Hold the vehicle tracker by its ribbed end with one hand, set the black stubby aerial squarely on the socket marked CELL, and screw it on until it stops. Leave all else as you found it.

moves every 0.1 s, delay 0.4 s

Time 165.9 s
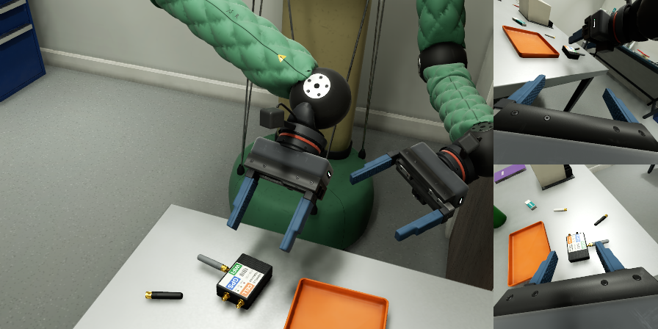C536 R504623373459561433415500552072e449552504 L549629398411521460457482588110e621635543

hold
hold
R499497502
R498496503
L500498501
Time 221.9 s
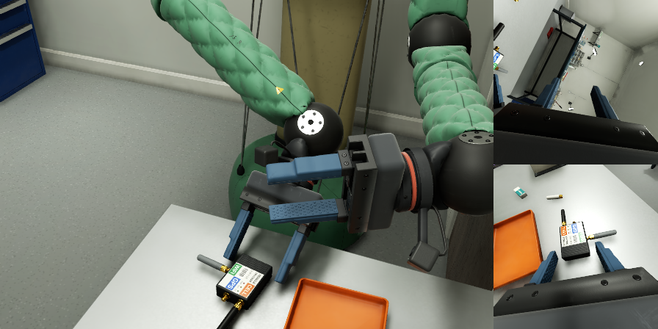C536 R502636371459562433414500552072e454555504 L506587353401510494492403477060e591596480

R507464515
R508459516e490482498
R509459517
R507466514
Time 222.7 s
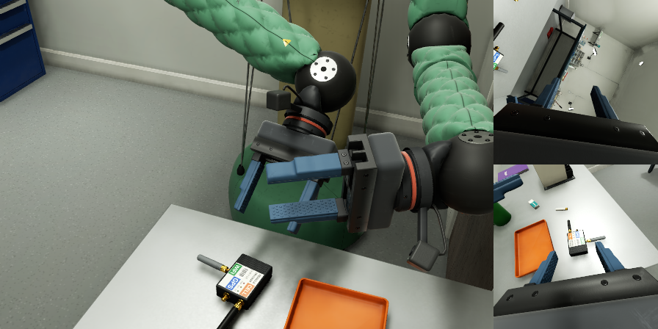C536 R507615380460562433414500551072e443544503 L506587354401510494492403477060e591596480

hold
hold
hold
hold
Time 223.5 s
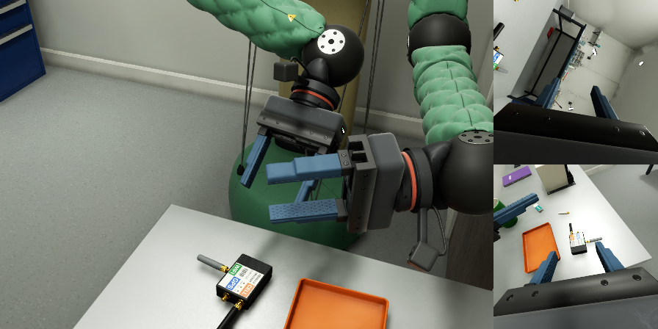C536 R508611381459562433414500552072e442542503 L506587353401510494492403477060e591596480

hold
hold
hold
hold
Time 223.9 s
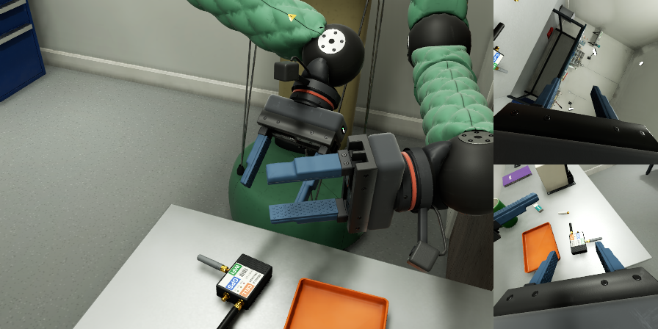C536 R509611382459562433414500551072e442542503 L506587353401510494492403477060e591596480

hold
hold
hold
hold
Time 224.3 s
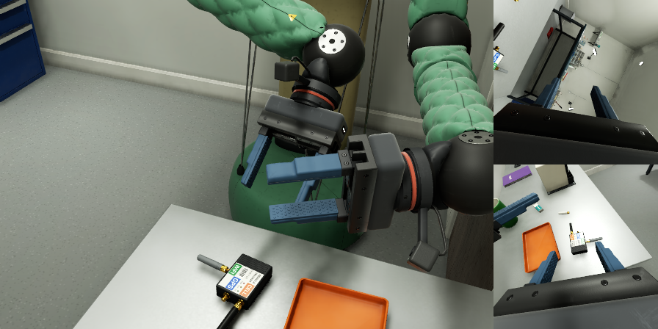C536 R509611381459562433414500551072e443542503 L506587353401510494492403477060e591596480

hold
hold
hold
hold
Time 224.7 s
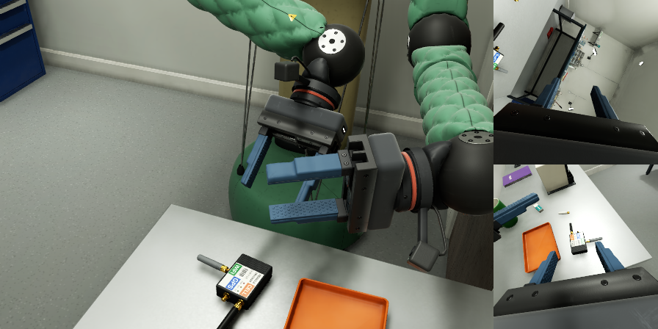C536 R509611381459562433414500551072e442542503 L506587353401510494492403477060e591596480

hold
hold
hold
hold
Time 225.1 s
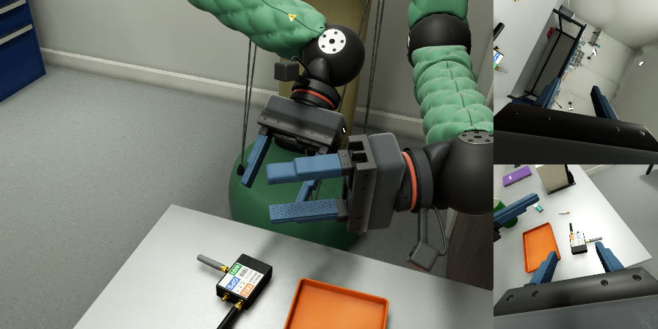C536 R509611381459562433414500551072e442542503 L506587353401510494492403477060e591596480

hold
hold
hold
hold
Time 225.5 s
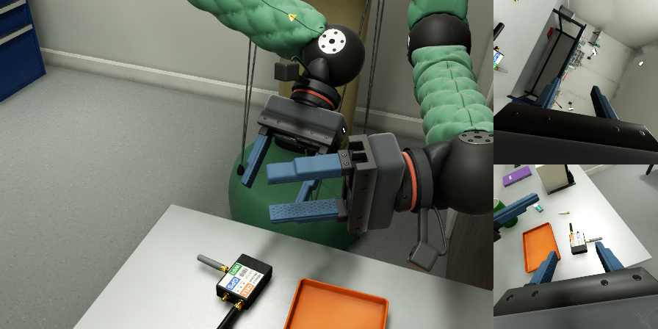C536 R509611381459562433414500551072e442542503 L506587353401510494492403477060e591596480

done
